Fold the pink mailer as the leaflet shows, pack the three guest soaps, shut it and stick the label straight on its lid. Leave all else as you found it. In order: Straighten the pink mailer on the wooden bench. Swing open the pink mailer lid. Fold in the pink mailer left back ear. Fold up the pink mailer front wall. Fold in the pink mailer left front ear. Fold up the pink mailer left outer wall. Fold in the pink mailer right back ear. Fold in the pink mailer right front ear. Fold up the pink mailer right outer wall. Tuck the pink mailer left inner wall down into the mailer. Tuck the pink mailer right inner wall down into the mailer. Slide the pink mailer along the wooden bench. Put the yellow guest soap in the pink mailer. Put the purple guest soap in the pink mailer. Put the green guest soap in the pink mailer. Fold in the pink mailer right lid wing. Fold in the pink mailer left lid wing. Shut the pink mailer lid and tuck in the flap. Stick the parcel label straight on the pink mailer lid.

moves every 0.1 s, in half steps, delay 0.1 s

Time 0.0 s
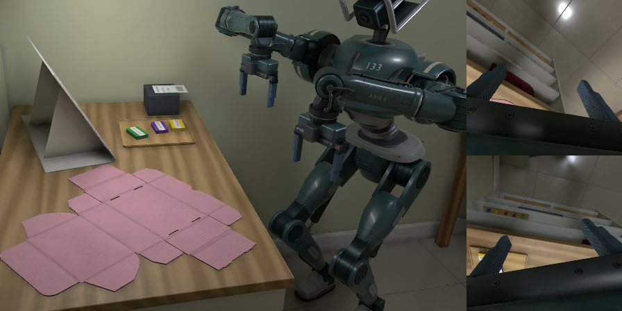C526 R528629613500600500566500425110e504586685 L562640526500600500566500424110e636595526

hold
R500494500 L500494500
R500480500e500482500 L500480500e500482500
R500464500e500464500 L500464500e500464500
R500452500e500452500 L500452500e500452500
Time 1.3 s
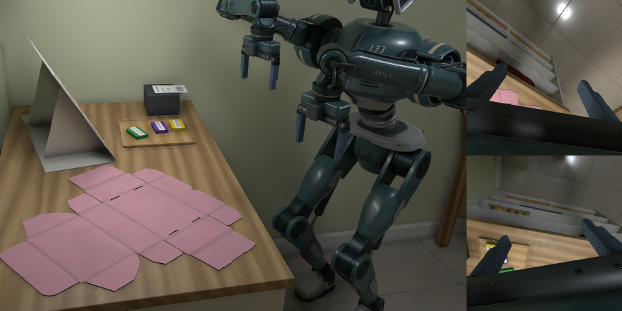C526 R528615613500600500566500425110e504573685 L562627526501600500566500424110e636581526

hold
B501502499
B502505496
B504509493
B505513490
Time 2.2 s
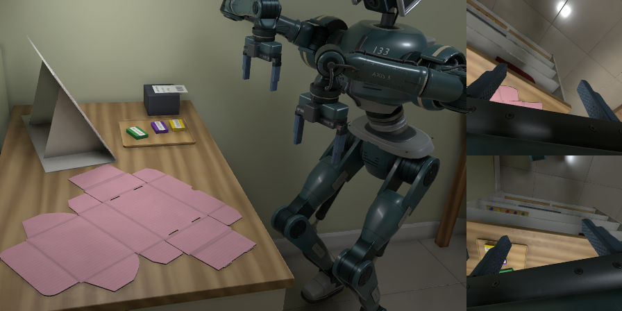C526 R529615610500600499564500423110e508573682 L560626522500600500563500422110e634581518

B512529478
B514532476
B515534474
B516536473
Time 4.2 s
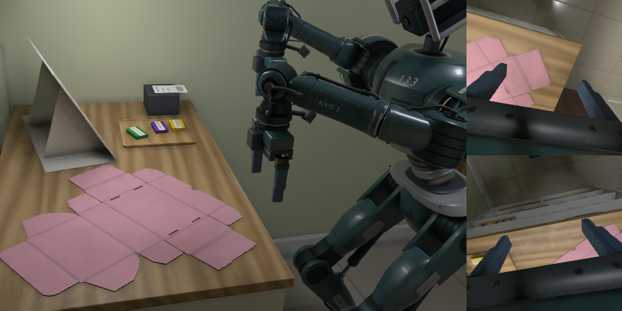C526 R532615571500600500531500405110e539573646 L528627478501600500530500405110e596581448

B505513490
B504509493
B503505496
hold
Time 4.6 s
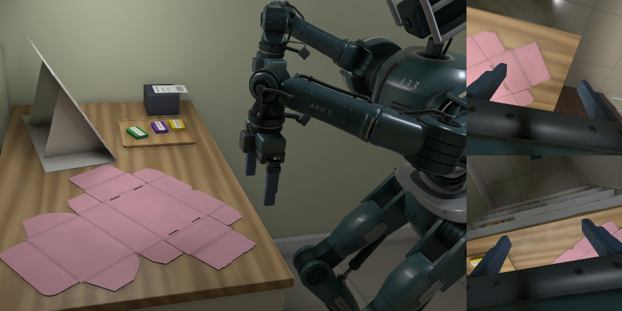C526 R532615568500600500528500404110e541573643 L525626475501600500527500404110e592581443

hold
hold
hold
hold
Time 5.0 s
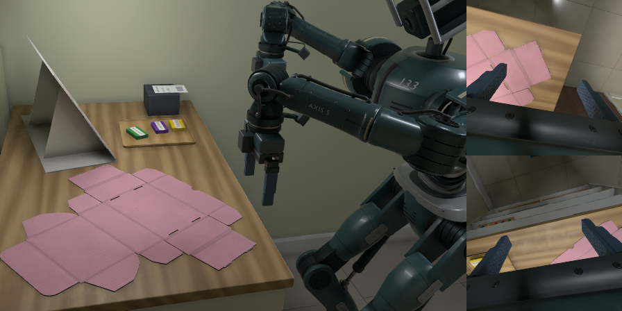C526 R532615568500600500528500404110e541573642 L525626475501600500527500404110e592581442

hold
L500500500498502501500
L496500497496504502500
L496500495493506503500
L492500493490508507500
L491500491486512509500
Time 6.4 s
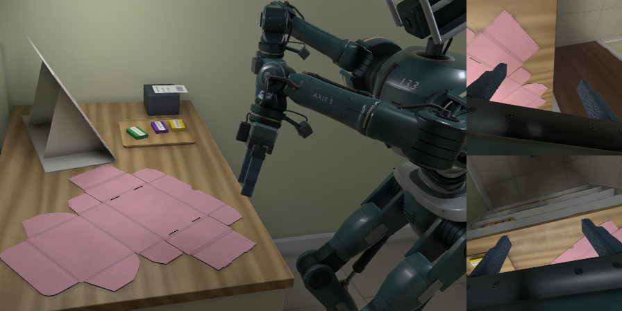C526 R532615568500600500528500404110e541573642 L517623469476592468499467406110e591580443

L466456498455536521500e497494504
L465446505451536523500e499494503
L465436514450538526500e499494503
L467430520448540526500e499496503
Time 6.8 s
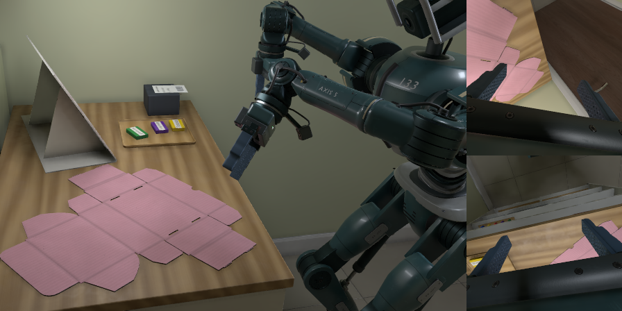C526 R532615568500600500528500404110e541573642 L509614468452572451484438424110e591579444

L469430523445542528500e506498495
L472440520444544526500e514506487
L474452515443546524500e523514478
L480462514439548522500e534522469
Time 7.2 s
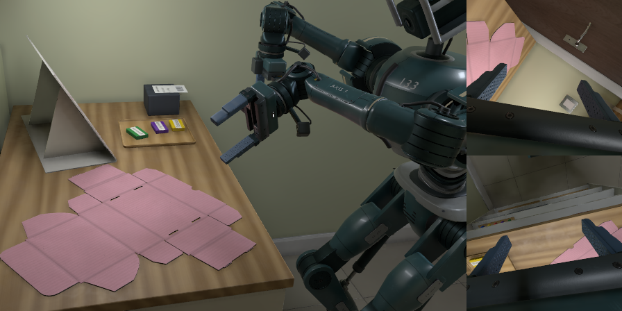C526 R532615568500600500528500404110e541573642 L503600473425540448481411459110e592579443

L489466518437550521500e544528462
L500470529435552522500e550532461
L511470541429552522500e555532461
L514460562422554523500e546526472
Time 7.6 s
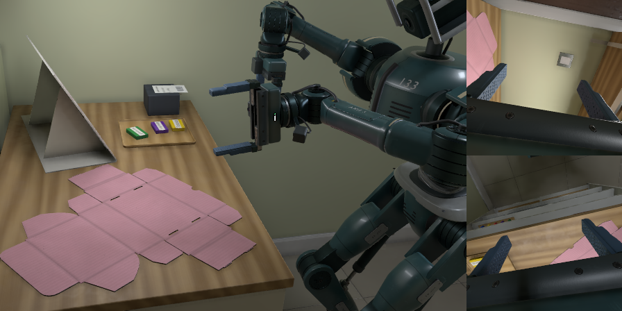C526 R532615568500600500528500404110e541572642 L500593477405507469490401508110e600584436

L508450578419552525500e530518484
L503448587416550528500e521512488
L507460585414546529500e513508494
L516474581412542530500e513502494
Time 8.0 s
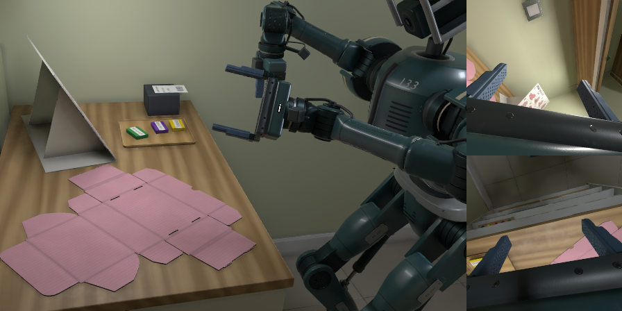C526 R532615568500600500528500404110e541573642 L502584492402483510520422560110e607588432

L525492577410538529500e511504495
L529514566406536531500e511508495
L532534554405534529500e513508494
L531554538404530527500
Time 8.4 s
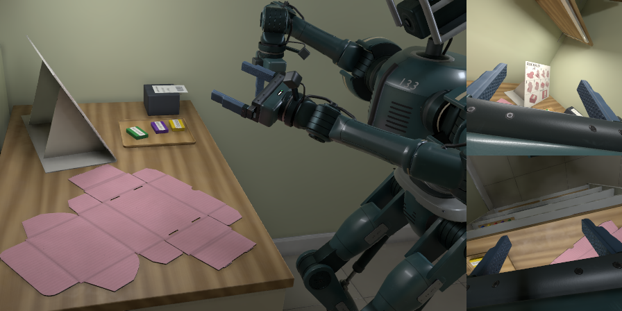C526 R532615568500600500528500404110e541573642 L507582508415483550552480583110e610589430

L530566526406530526500
L526576508407528523500
L524586491409528523500
L525590484408528521500
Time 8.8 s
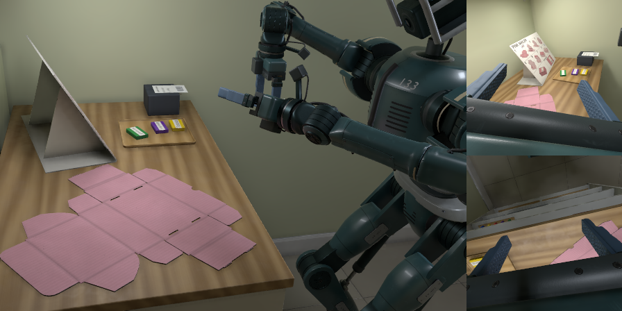C526 R532615568500600500528500404110e541573642 L512593513428505569566537566110e612590429

L524596480407532519500e495502503
L522594481407534519500e486502507
L519592475408536516500e483504506
L514582465412536515500e481500507
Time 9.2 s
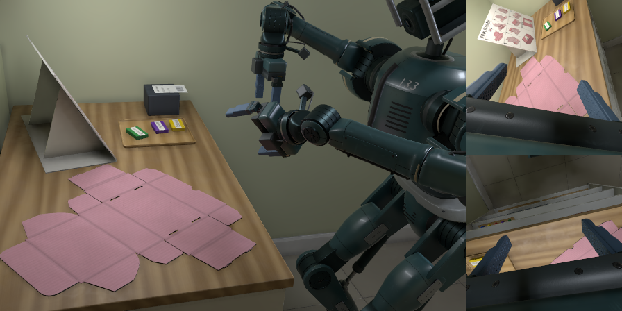C526 R532615568500600500528500404110e541573642 L518614509441546567564577503110e612591429

L509570454416534513500e481500507
L505562445421530510500e482496508
L503548439426526508500e484500508
L500536438434522505500e486498507
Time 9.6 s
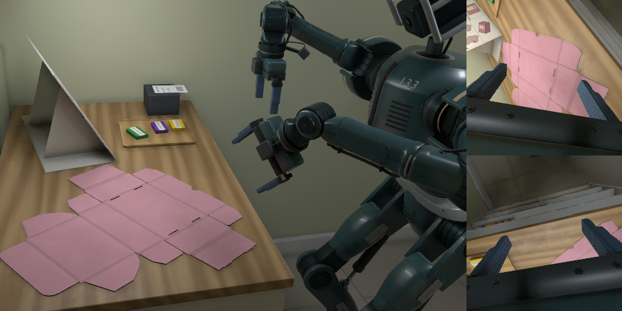C526 R532615568500600500528500404110e541572642 L520628502449572546551569449110e608591431

L498524439439520502500e486498507
L498516444445516501500e487500506
L498508448452514501500e489500505
L499504452458512500500e493500503
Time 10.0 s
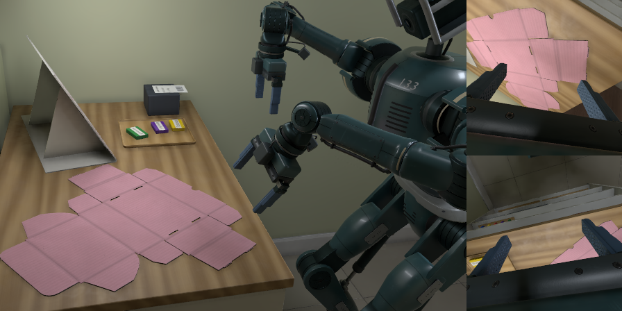C526 R532615568500600500528500404110e541573642 L520635487451586514536534413110e605591432

L499502456464508499500e493502503
L499500465469506499500e493502503
L499498474475506498500e495498503
L500498480482504500500e496500502
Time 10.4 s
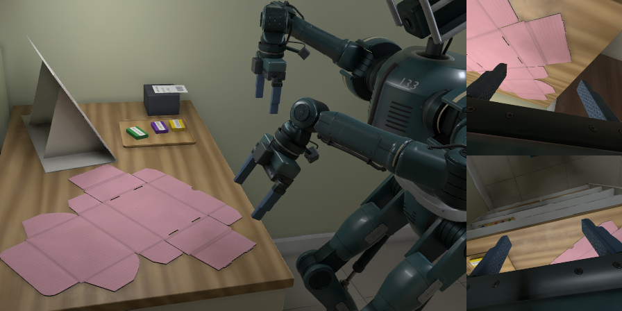C526 R532615568500600500528500404110e541572642 L520636479451587495530512405110e604591433

L500498487488502499500
L499500494
hold
hold
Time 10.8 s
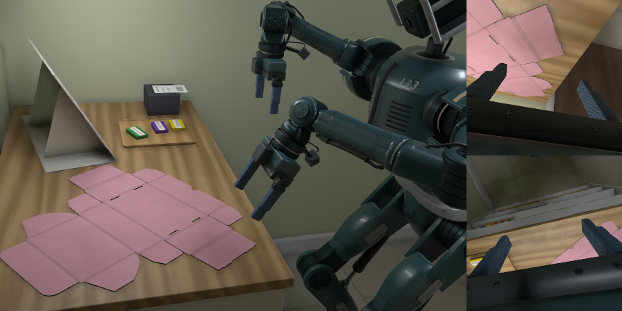C526 R532615568500600500528500404110e541572642 L520635475452587486527500404110e603591433

hold
R465518481497498508460 L495510498500492500460
R427538461494498516460 L487520495501484502460
R408550450495496518460 L481528493499480503460
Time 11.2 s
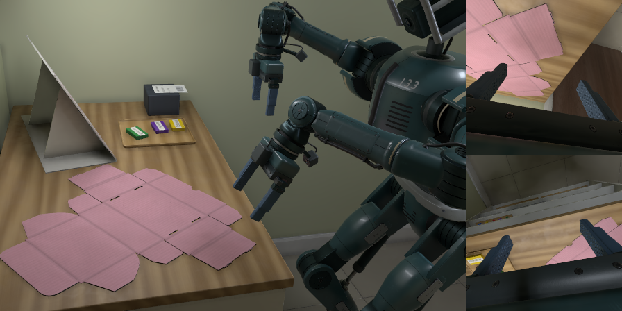C526 R527617565496600498528499404100e540573642 L519637475452586485530500405104e602591434

R406550449493496519460 L481528493498480501460
R406548449492496521460 L484526494498480501460
R406550449492498521460e483518455 L484526494500482500460
R406550449492496521460 L484526494501482502460
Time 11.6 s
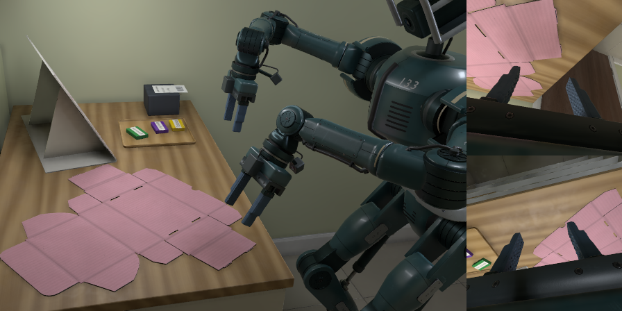C526 R508628555483598494531499405064e536578633 L515642474454586477544499410068e598593436

R406548449492496521460 L484526494499482503460
R406548449492496521460 L482526495499480503460
R403550448492496521460 L482524495498480501460
R403550448492496521467 L483524492498482501463
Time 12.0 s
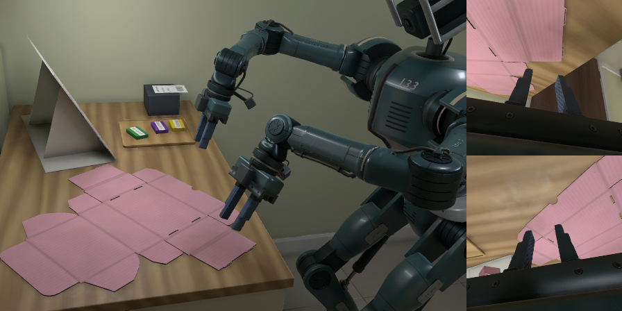C526 R488638545470595488533499406028e533584623 L512648472457585470556500417032e593596439

R403550448493498523500 L484526494498482501500
R405548447493498523500 L486526493501484502500
R407548448492496521500 L487524495501486502500
R415548456493496519500 L486526493498486501500
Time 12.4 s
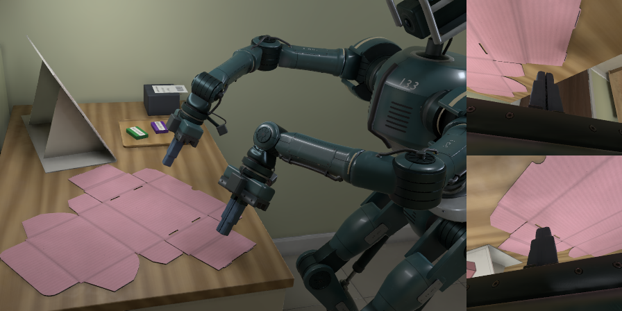C526 R468649534457589484535500406000e531592610 L508653471460585465566500425000e589598443

R425548462494496516500 L484530494498486501500
R446550474496498511500 L482538495501490502500
R466550485 L482546495501494502500
R483542492 L488542497
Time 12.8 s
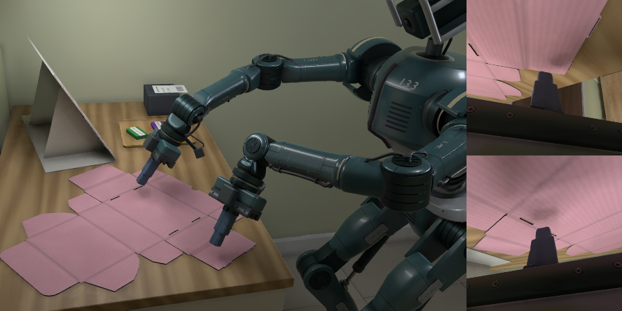C526 R455659527450584480537500407000e532601595 L505660470463584461572500431000e585602446

R494530496 L495530498
R499514498 L500516500
R500508500
hold
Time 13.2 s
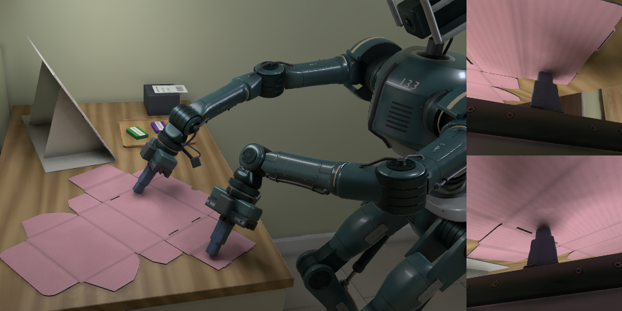C526 R454664527449584480537500407000e534605591 L504665470462584461572500431000e584605448

hold
R527512510500508500500 L508510498501508497500
R556516520500514500500 L515512495501516497500
R583516532501520497500 L522512494499520498500
R595518533502524495500 L523514493499520498500
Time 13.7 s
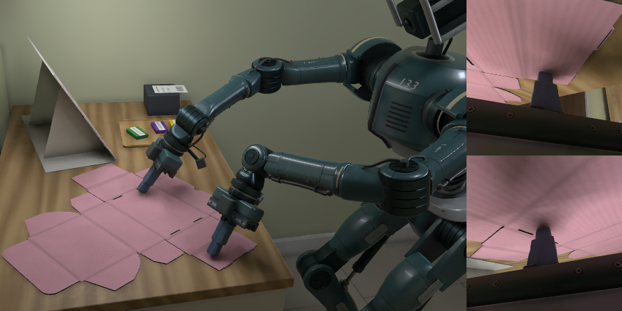C526 R458663528446582482533500405000e532603598 L505665469460584463569501427000e586604446

R600518535501526493500 L522516494501522497500
R599518533502526495500 L522516494500524496500
R599518533502526495500 L522516496500526496500
R601518532502526495500 L521516497500526496500
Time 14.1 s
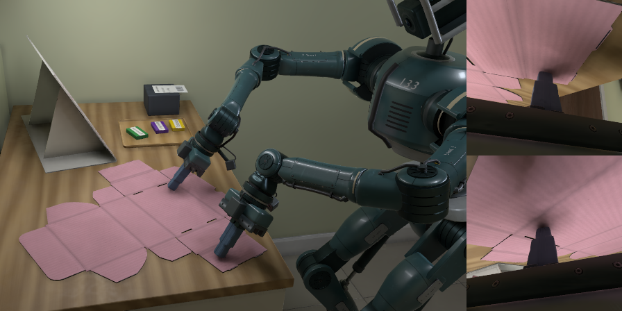C526 R476663535444582491516500401000e531598609 L509665469454583469556501417000e592604441

R603518531501526493500 L522516499500526496500
R600518530502526495500 L521516501500526496500
R599518529501526493500 L518516505500526496500
R601518528501526493500 L518516509500524496500
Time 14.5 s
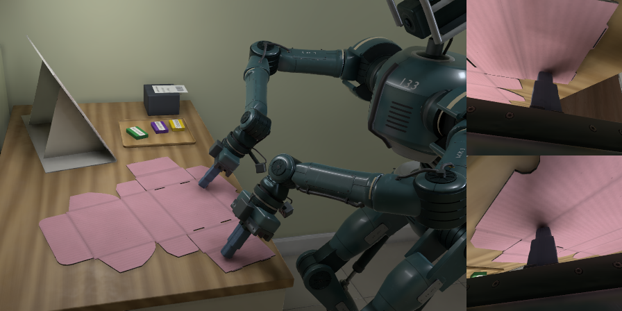C526 R495663540443582500498499400000e531596613 L512665469449583478540501408000e598603436

R593516525502526495500 L516516510500524496500
R582516524502522495500 L516516510500524496500
R551516516502514495500
L506516499500506496500
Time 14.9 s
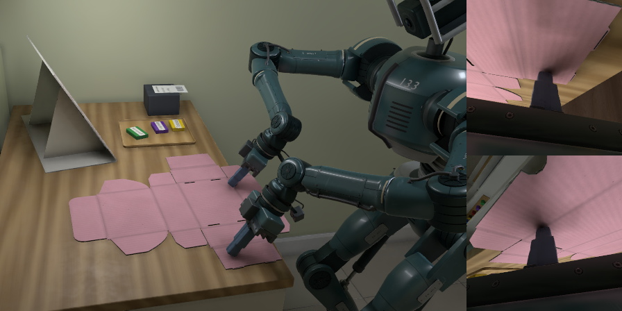C526 R514663545444582509481498402000e531597611 L514665472446583488523501403000e603603434

R510516507
hold
R507512506
R501492506
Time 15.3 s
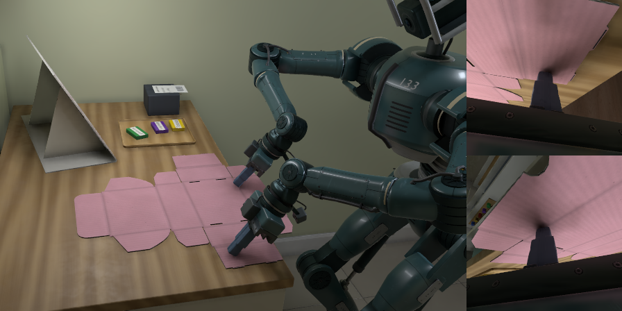C526 R516663545444582511478498402000e531597611 L515665472445583490520501402000e603603433

R490470511502496495500
R457462531501484497500
R432474552501470497500
R416486566502462499500
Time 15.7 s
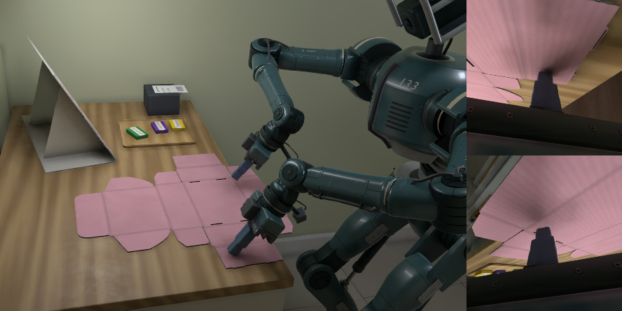C526 R514660547446583510481499402000e531594616 L515665472446583490520501402000e603603433

R411492570500460500500
R410494573500458500500e533484604
R411496570500458500500e535488590
R418500560500464500500e530502570
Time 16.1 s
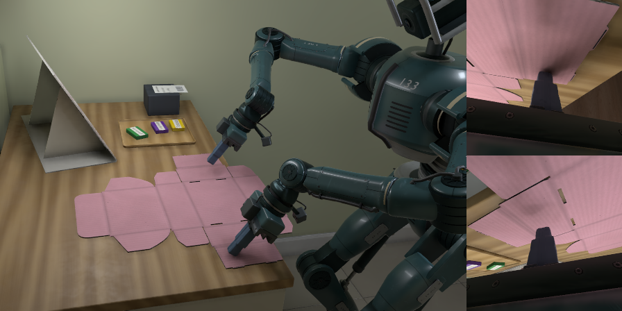C526 R497657561445584496507500400000e536591639 L515665472446583490520501402000e603603433

R431512550500470500500e521510545
R451528527500482500500
R471540509503492501500
R488540497
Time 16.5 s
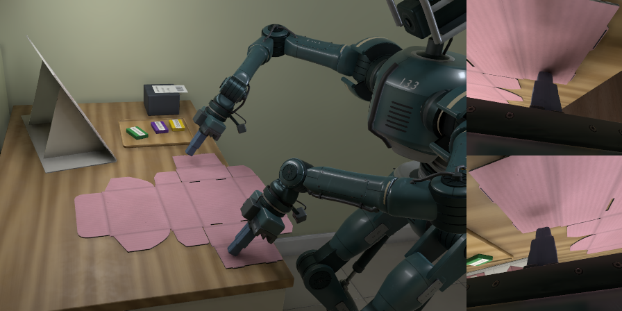C526 R480659574448584482532500405000e540592649 L515665472446583490520501402000e603603433

R496530497500500500500
R499518498
hold
hold
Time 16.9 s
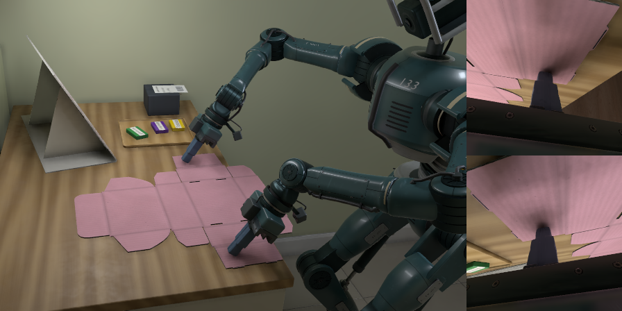C526 R478663574448583482533500406000e539594648 L515665472445583490520501402000e603603433

R521514501 L521516497
R541516503502502499500 L535516499500502496500
R562516504501504497500 L546516499499504494500
R569516505500506496500 L547516498499504494500
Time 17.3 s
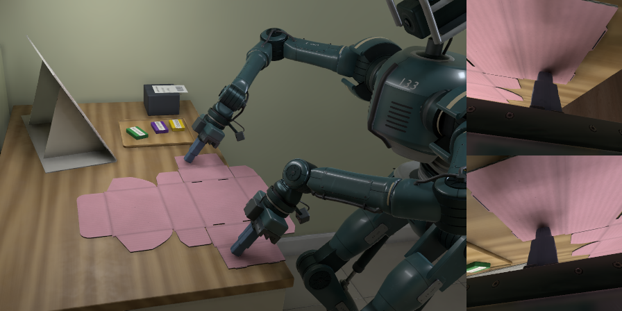C526 R481663574447583482532501405000e540594649 L517665472445583490520501402000e605603432

R571516505 L547516498500504496500
R568516504502504495500 L547516498
R547516502 L532516498
L517518499
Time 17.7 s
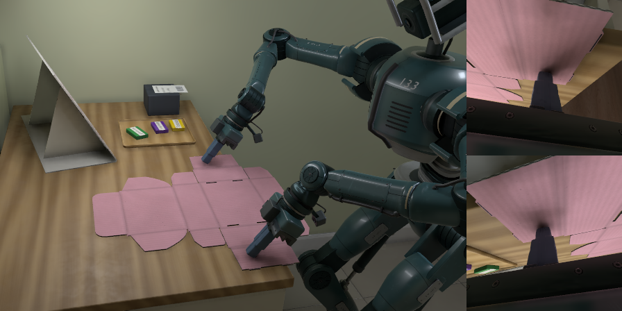C526 R494663575445582484529500404000e543595653 L526665472444583491517501401000e612603429

hold
hold
R508490498 L502490499505498491500
R514466493503500492500 L495464498511492490500
